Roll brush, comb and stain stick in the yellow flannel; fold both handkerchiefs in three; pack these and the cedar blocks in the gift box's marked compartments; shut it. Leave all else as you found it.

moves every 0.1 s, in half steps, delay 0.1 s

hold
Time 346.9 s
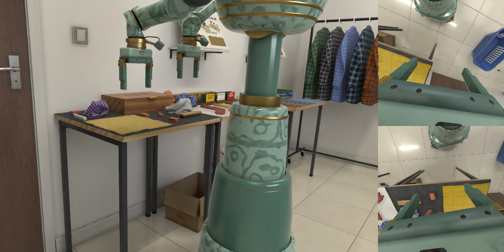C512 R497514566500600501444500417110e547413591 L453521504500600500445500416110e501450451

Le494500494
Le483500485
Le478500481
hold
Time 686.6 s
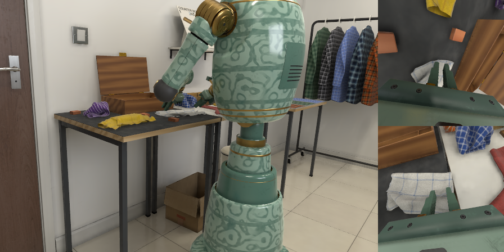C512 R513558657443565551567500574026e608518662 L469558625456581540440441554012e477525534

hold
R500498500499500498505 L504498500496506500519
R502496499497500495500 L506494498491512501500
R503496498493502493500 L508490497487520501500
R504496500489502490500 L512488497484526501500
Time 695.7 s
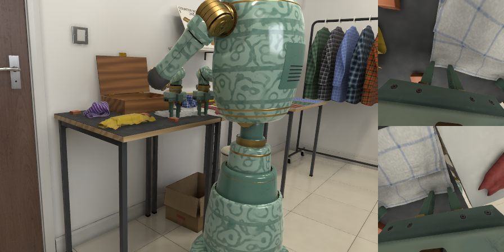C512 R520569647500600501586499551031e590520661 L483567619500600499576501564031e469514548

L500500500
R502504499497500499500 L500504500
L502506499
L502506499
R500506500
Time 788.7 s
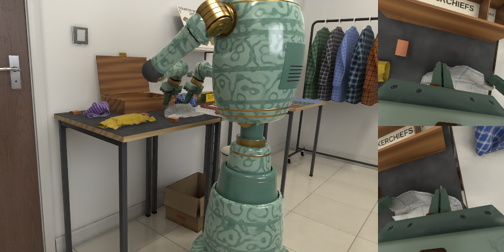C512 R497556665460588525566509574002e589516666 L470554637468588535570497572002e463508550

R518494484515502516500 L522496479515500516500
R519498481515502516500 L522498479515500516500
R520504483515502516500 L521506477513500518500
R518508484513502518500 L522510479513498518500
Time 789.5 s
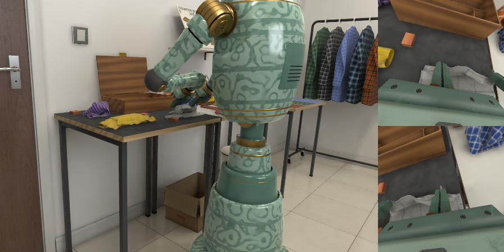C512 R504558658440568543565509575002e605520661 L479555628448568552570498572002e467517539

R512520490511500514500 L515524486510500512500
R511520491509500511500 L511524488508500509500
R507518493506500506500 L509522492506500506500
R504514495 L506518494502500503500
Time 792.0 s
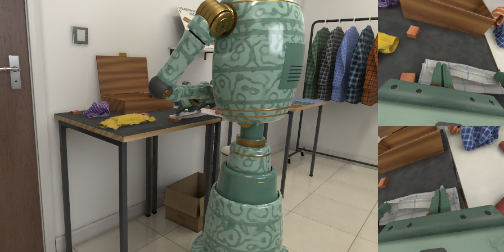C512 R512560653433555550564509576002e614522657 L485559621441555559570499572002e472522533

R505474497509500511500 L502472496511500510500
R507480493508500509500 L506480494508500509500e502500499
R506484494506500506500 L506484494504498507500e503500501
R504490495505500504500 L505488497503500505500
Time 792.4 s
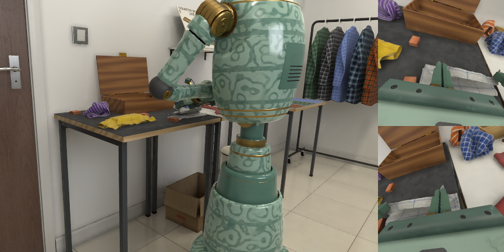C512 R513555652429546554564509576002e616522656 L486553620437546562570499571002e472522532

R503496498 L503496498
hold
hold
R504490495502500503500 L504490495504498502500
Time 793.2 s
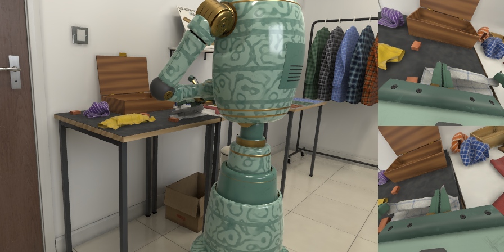C512 R515550650427539556564509576002e619522654 L488549618435540564570499572002e474523531

hold
hold
hold
hold
R503512498499500498500 L502512499499500498500
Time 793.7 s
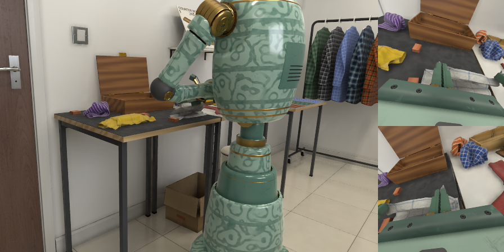C512 R516548650426537557564509577002e619522654 L488547617434538565569499572002e474523530

R505526497495500496500 L503524498495500496500
R504530495494500494500 L503530498494502494500
R504528495493500493500 L502530496493502493500
R504528495493500493500 L504530495493500493500
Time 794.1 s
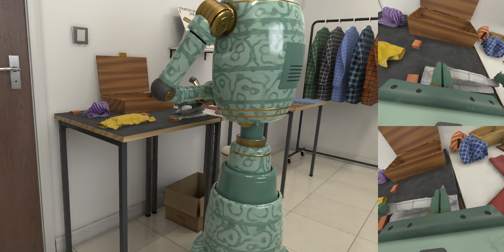C512 R517553649428540556564509576002e619522654 L489551617435541564570499572002e474523530

R504528495493498493500 L504528495493500493500
R503518498 L503516498
R500506500499500498500
R500500500
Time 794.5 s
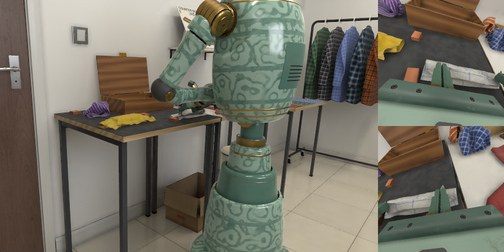C512 R517558649429546553564509577002e619522653 L489557616437547562570499572002e475524530

hold
hold
R500498500500500500528 L500500500500500500528
hold
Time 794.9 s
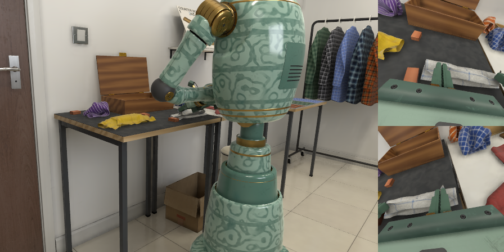C512 R517558649429546554564509576004e619522653 L489557616437547562570499572003e475524530

hold
hold
hold
hold
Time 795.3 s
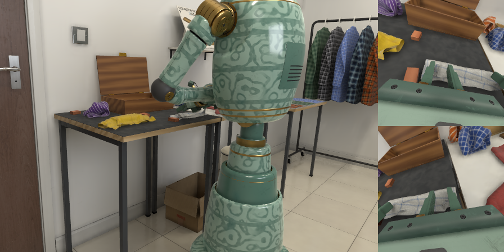C512 R517558649429546554564509576030e619522653 L489557616437547562570499572030e475524530

hold
hold
hold
hold
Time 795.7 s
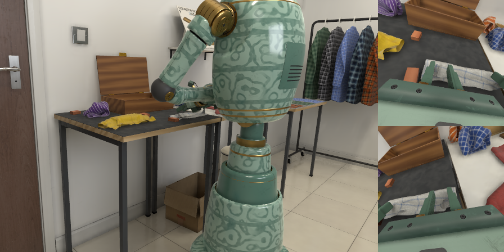C512 R517558649429546554564509576030e619522653 L489557616437547562570499572030e475524530

hold
R498494501497500495520 L498494501494500494520
R496488505491500489500 L495488503488500489500
R493480507484500482500 L491482508485500484500
R489474509481498477500 L489478509482500478500e485488514
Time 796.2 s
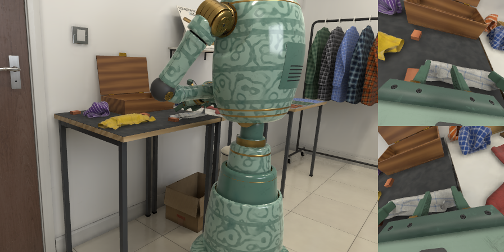C512 R517557649431551552564509576050e618522654 L489556617439552560570499572050e474523530

R488476507478498476500 L489478512478500476500
R487482506478498476500 L489484512478500476500
R489490505480498475500 L492490510480500475500
R489496502478496476500 L495496508481500474500
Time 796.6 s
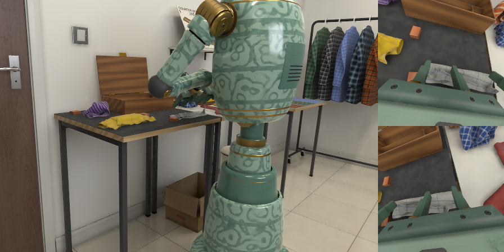C512 R514552651442570542565509575050e612522657 L486552619450571550570498572050e471521533

R491500501478496476500 L495500508481500474500
R491502501478498476500 L494502509480502475500
R489504502478498476500 L494504509480502475500
R488504500478498476500 L496502509481500474500
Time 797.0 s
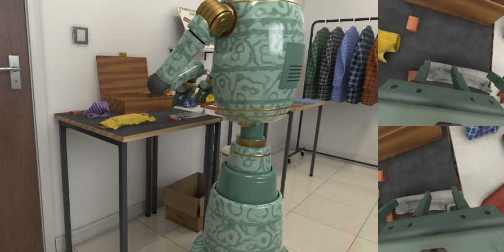C512 R512552652455585528565510575050e603522659 L485552621466586539569495572050e470519537

R491502501478498476500 L496502509480500472500
R491500501478496476500 L495500508481500474500
R491500501482496478500 L497500507483500477500
R493500500485498484500 L497500507486500481500
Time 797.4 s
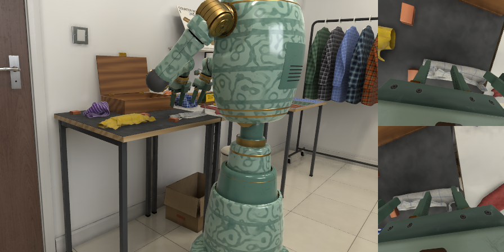C512 R509553652472595512566510575050e593520662 L484552623485595526568491573050e468516543

R494500499487500487500 L498500504489500486500
R497498499492500491500 L498498501494500490500
R500498500497500495500 L498498501497500495500
hold
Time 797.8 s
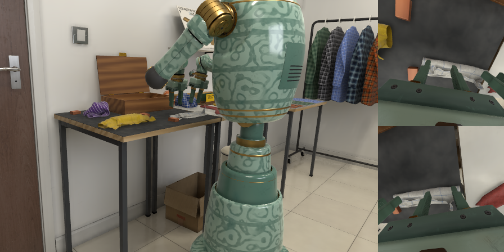C512 R508553652482598502566510574050e587517664 L483552624496598517567490573050e467514546

hold
hold
hold
R505500497500500500480 L501504497495500496474
R512500493499500498500 L501506494489500490500
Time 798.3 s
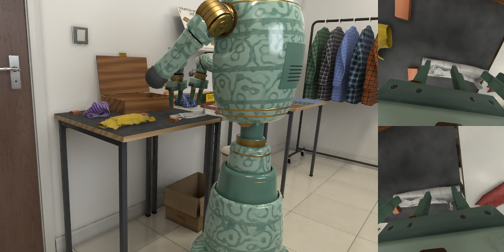C512 R508553652483598502566510574050e587517664 L483552624497599517567490574050e467513547

R518500491 L502508492485500484500
R522498491500500496500 L501510490480502479500
R526498488e512502500 L501510490479502478500
R523498488500500496500 L502510492479502478500
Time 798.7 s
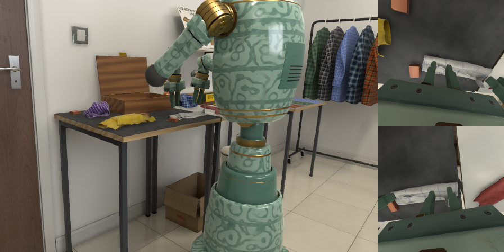C512 R512553651484599502566509574030e589517665 L483554623508600505566491574024e466511549

R525498487 L503510489477502479500
R526498488500500496500 L501510490477500479500
R523500488 L501510490479500478500
R520502487497498495500 L501508490480502479500
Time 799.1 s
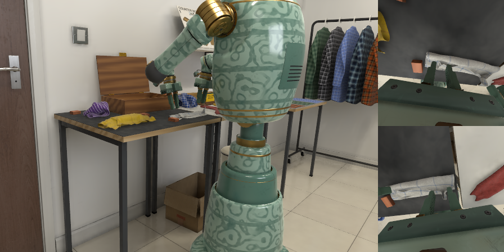C512 R517552648487599501567508574030e592517665 L483557621525596489565492575024e466508555

R519506488497500495500 L501506490482502483500
R514510491498500497500 L500504493483502485500
R509510492498500497500 L501504494488500489500
R506506494498500497500 L501502497493500493500
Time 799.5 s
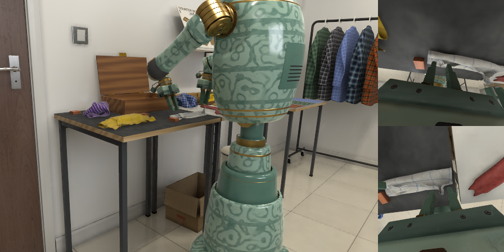C512 R521554646490599500567507574030e594517666 L483558619538589475565493575024e467505561

R502502496 L501502497495500496500
hold
hold
R500500500
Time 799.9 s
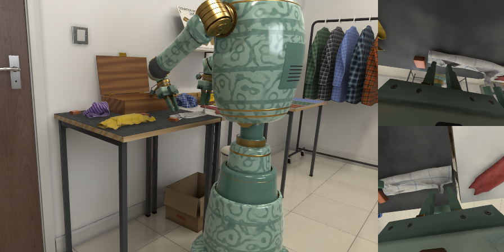C512 R522555645491600499567507574030e594517665 L483559619542586471565494576024e468504563

hold
R502506499 L502506496
R502514499 L506514494
R503516498 L507516493
R503516498 L508516495
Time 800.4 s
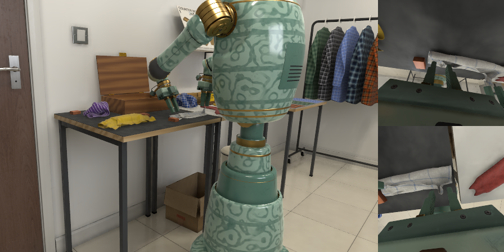C512 R522556645492600499567507574030e595518665 L484561618542586471565494576024e469505562

R502516499 L507516493
R502514499e506512487 L507514493
R502510499 L504508495
hold
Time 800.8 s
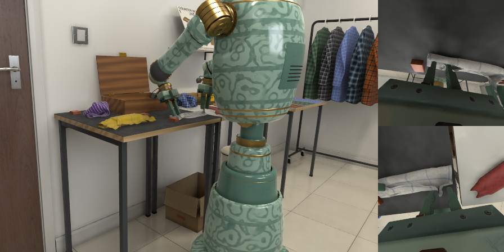C512 R522560645492600499567507574030e596520662 L486564617542586471565494576024e470508561

L500500500
hold
R500498500500500500497 L500500500500502500497
R500498500500500500496
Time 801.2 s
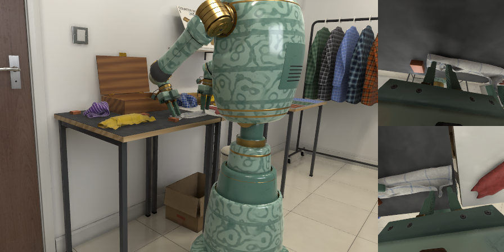C512 R522561645492600499567507574030e596520662 L486565617542586471565494576024e470508561

L500498500500500500497
R501500497500500500497
L500500500500500500497
R502498499500500500497 L502500499
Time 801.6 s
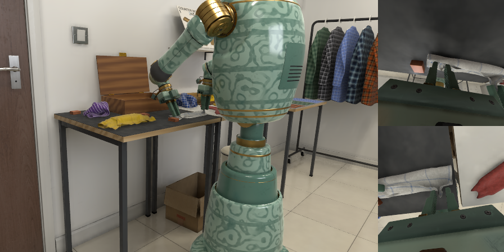C512 R522561645492600499567507574023e596520662 L486565617542586471565494575015e470508561

L502498499500500500497
R500500500500500500497
L500500500500500500497
R500500500500500500497 L500500500
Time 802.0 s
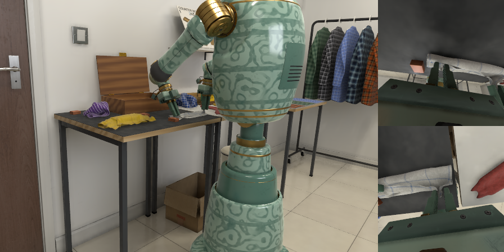C512 R522561645492600499567507574017e596520662 L486565617542586471565494575008e470508561

L500498500500500500497
R502498499500500500497
hold
R500498500500500500497
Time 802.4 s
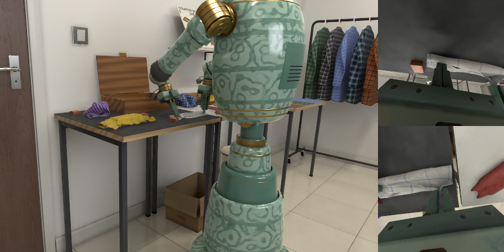C512 R522561645492600499567507574011e596520662 L486564617542586471565494575000e470508561

R500500500
R500500500500500500497
hold
hold
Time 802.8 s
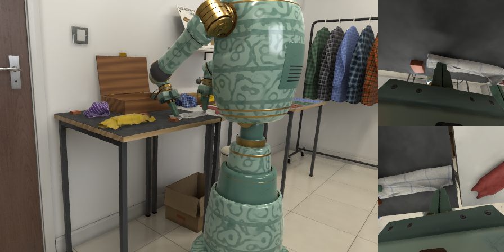C512 R522561645492600499567507574002e596520662 L486564617542586471565494575000e470508561

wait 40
R502500499500500500497
R502500499500500500504
R499498498
hold
hold
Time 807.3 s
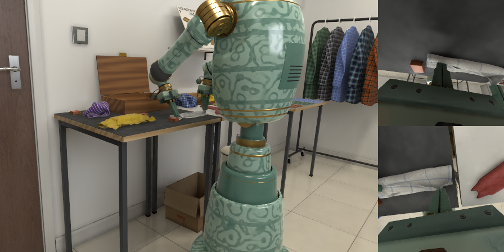C512 R522561645492600499567507574002e596520662 L486564617542586471565494575000e470508561

hold
L502500499
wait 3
R501498502 L495488503499496503530
R501494502498500501500 L490478506498492504500
R499490503 L489470512493486504500
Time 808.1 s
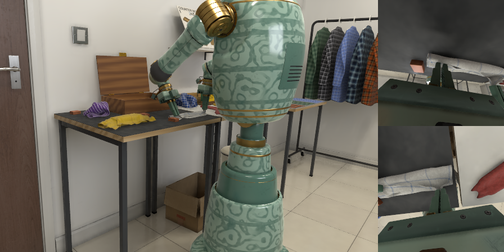C512 R522560645492600499567507574002e596520662 L485564617541586471564494576021e470507561

R499488506497500499500 L490468514492480505500
R500488507496500498500 L492476510490474506500
R499488506496500498500 L496488505486470509500
R498486504496500500500 L499492503488468510500
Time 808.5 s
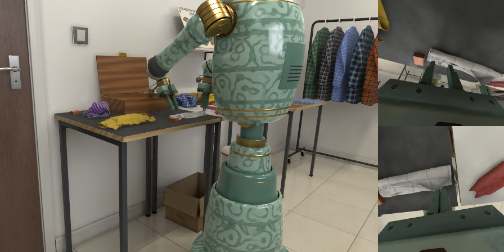C512 R522558646492600496567508574002e596518664 L483558619542586472553502585030e467503563

R499486506496500500500 L500494504488468510500
R499488506 L498494504488468510500
R499488506497500499500 L498494504488466510500
R499488506496500498500 L499494503488466510500
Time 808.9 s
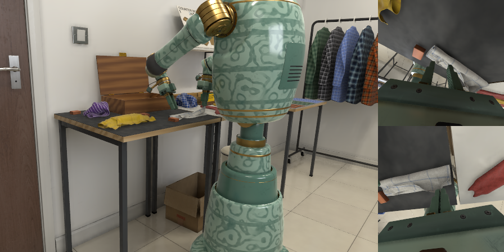C512 R521555647492599493567510574002e595517666 L483556620542587474529514595030e465501563

R498490508493498497500 L500494504486468509500
R498492508493498497500 L499494506486468509500
R497490507494500499500 L499494506488468510500
R495490508494500499500 L499494503488468510500
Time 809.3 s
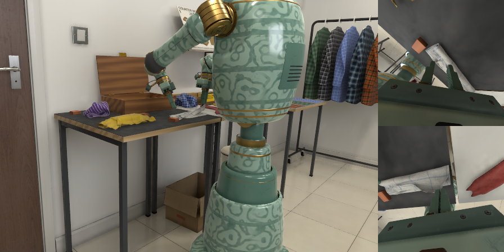C512 R521553649494599489566512574002e594515668 L482555621542587476503525597030e464499563

R496490509494500499500 L499494503488468510500
R496490509496500498500 L498494504488468510500
R495490508496500498500 L498494504486468511500
R495492508494500499500 L498496504486468509500
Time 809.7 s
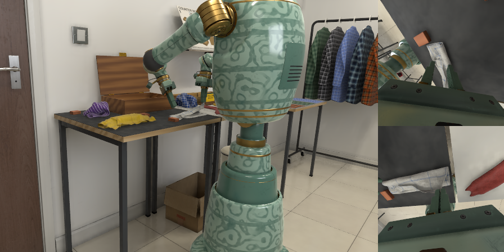C512 R520551651496599486567514573002e592513669 L482554622541588478477534591030e462497563

R497492507494500499500 L499494506488466510500
R497490507494500499500 L498494504488466510500
R495490508496500498500 L499494503488468510500
R497492507496500498500 L499494503488472507500
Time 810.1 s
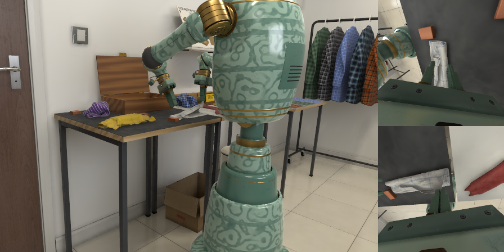C512 R519549653497598481567516573002e591511671 L481553623540589479452540578030e461495563

R499494506496500498500 L499494503490478506500
R499494506497500499500 L499496503493482504500
R499496503497500499500 L501498502496488505500
L500498500498494504500
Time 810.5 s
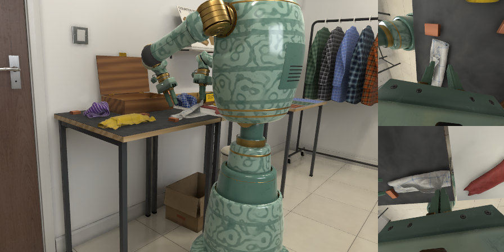C512 R518548654498598479567517572002e590510672 L481552624539590479436542564030e460493564

R500498500
hold
hold
hold
L508502502502500499496
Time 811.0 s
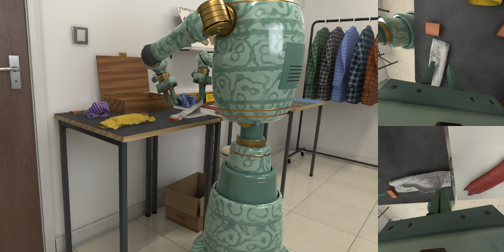C512 R518548654499598478567517572002e590509672 L481552624538590479434542562030e460492564

L515504505
L521506511503500501500
L525510513
L527510513504498502500
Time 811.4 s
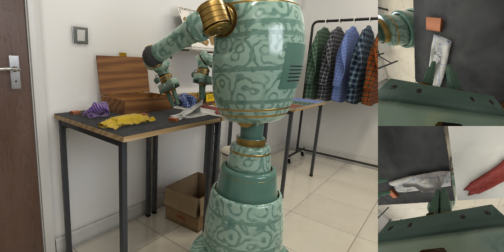C512 R518548654499598478567517572002e590509672 L484553626538590481434541563026e461493565

L530508514506498501500
L527508513
L527510513503500501500
L527514509504500502500
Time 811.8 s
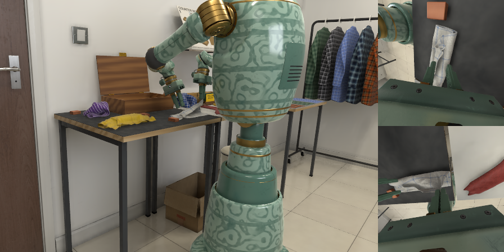C512 R518548654499598478567517572002e590509672 L491556629538591483433539563026e464495567

L524520504
L519522497
L517524494502500499500
L515524493
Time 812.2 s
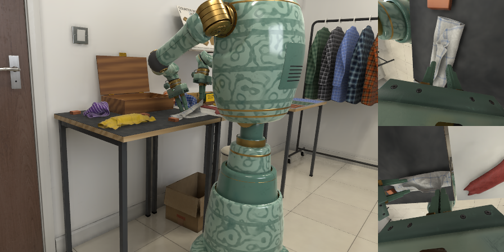C512 R518548654499598478567517572002e590509672 L496560630537592485433538564026e467498568

L510520494
L508514495
L507508496
L503504498
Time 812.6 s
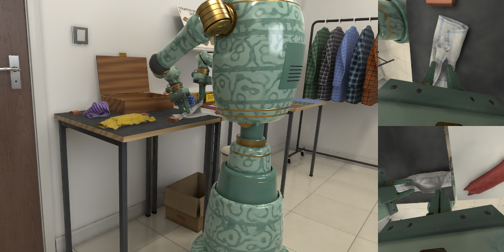C512 R518548654499598478567517572002e590509672 L498564629537592485433538564026e468501566

hold
hold
hold
hold
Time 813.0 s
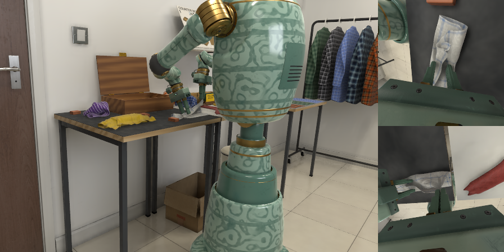C512 R518548654499598478567517572002e590509672 L498565629537592485433538564026e468501566

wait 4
L503498498501500502490e501506494
L504498495502500503490
L506500494505500504490
L506500494506498506496
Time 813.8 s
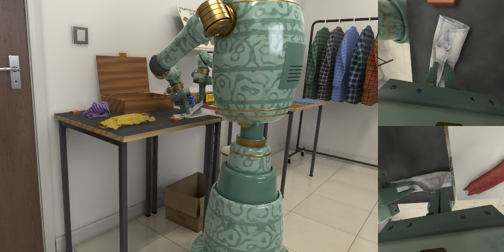C512 R518548654499598478567517572002e590509672 L498565628536592486432536564016e468502565

L504500495504498507500
L504500495
L503500498501500502500
hold
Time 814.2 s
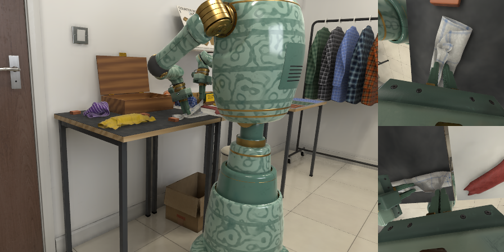C512 R518548654499598478567517572002e590509672 L499565627532594489430531565012e467503563

hold
hold
L504498507506500498500
L511498514511498495500
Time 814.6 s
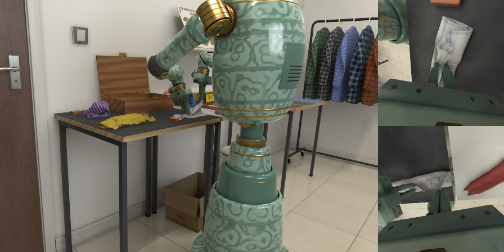C512 R518548654499598478567517572002e590509672 L500565628532594490430531565012e467503563

L512496516512498497500
L511496514512498497500
L513494513514498496500
L510494512512498497500
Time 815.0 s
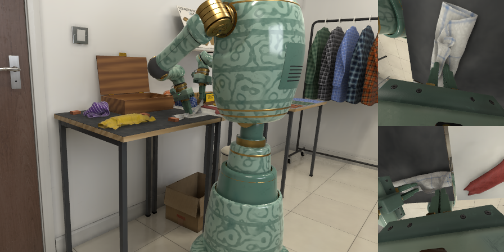C512 R518548654499598478567517572002e590509672 L502564631535594500430526567012e467505561

L507496507508498497500
L504498502
hold
hold
R505500497501500502500 L502500499500500500522
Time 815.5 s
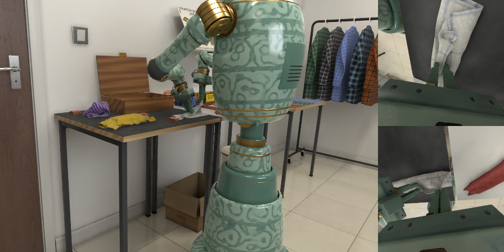C512 R518548654499598478567517572002e590509672 L503564633536593504430524567012e467506560

R509500492502500503500 L503500498501500502500
R516500488503500505500e518510491 L504500495500500504500
R519500486505500504500 L503500493500500504500
R521502484506500506500 L503500493
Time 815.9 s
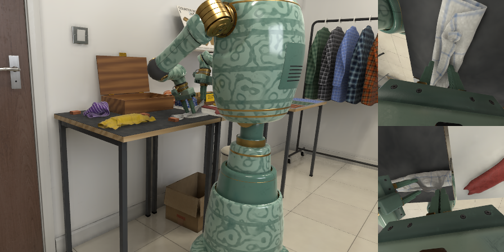C512 R520548653496598480567518572002e592511671 L504564632535594505430523567034e467506560

R519502486506500506500 L503502493500500504500
R518504484506502506500 L503504493
R518506484507502507500 L503504493
R515506486505500508500 L501504494498500501500
